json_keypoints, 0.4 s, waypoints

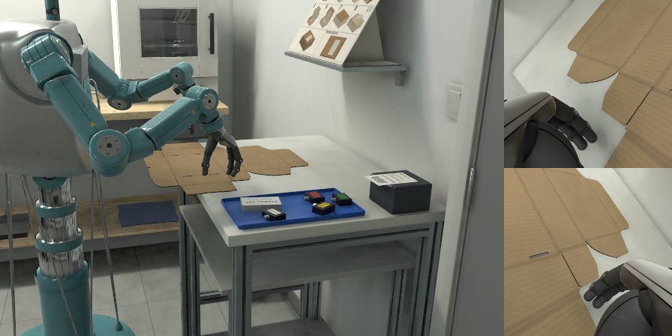R 479 -262 969, -18 -9 -98, 88 44 -20, 74, tips 15 2 125, 21 90 125, 4 92 126. L 489 202 966, -20 1 -98, -96 18 20, 41, tips 15 -18 124, 21 -73 126, 4 -75 125. Base. Camera 245 -1696 1442, 21 93 -30, 98 -22 1
{"right": {"points": [500.8, -250.9, 1086.7, 438.3, -282.8, 978.6, 520.6, -241.4, 959.7], "thumb": [15.2, 2.1, 124.7], "index": [20.9, 90.1, 125.2], "middle": [3.9, 92.2, 125.9]}, "left": {"points": [513.4, 201.3, 1083.4, 459.9, 207.4, 971.9, 518.7, 196.7, 959.8], "thumb": [15.3, -18.3, 124.4], "index": [21.2, -73.3, 125.7], "middle": [4.3, -75.2, 125.3]}, "base": [0.0, 0.0, 0.000]}

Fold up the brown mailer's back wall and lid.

{"right": {"points": [428.0, -196.8, 1089.5, 384.6, -250.1, 980.4, 442.1, -177.4, 962.8], "thumb": [15.4, 1.6, 124.6], "index": [20.9, 91.2, 125.1], "middle": [4.1, 92.2, 124.8]}, "left": {"points": [543.1, 236.2, 1088.5, 504.2, 208.1, 976.0, 550.9, 203.6, 970.9], "thumb": [15.3, -23.2, 124.4], "index": [21.0, -62.7, 125.8], "middle": [4.3, -67.5, 125.3]}, "base": [0.2, -0.2, 0.000]}
